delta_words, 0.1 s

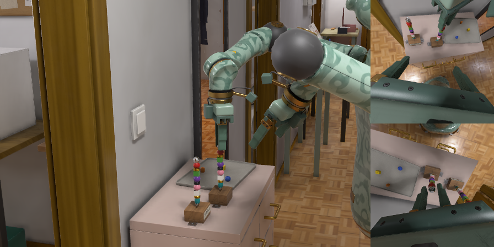R 88 447 1426, -1 100 -1, 15 0 -99, 26. L 199 394 1302, -43 83 37, 66 0 75, 110. Camera 617, -1 26 97, 100 2 0

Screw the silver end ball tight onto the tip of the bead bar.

R down 1 tipaway 0 close 14 L right 0
